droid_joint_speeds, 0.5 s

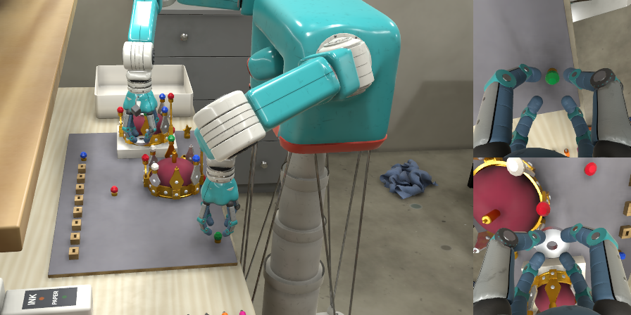R joints 91 38 -98 101 -88 65 -46, 418 -99 142, -1 1 -100, 58 -81 -2, 28, tips 0 -19 122, 22 0 122, 0 22 122, -22 0 122. L joints 74 52 -108 133 -123 63 -46, 265 206 53, 0 1 -100, -87 -50 0, 39, tips 0 26 123, 26 0 123, 0 -26 123, -26 0 123. Torso joints 477. Base. Camera 485 1355 819, -19 -87 -45, -98 19 5

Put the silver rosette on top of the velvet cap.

[0.06, -0.15, -0.04, 0.39, -0.18, -0.04, 0.58, 0.90, 0.000, 0.000, 0.000, 0.000, 0.000, 0.000, 0.000, 0.000, 0.000, 0.000, 0.000, 0.000, 0.00, -0.01, 0.00, -0.01, 0.00, 0.00, 0.00, 0.69, 0.000, 0.000, 0.000, 0.000, 0.000, 0.000, 0.000, 0.000, 0.000, 0.000, 0.000, 0.000, 0.002, 0.000, 0.000, 0.000]
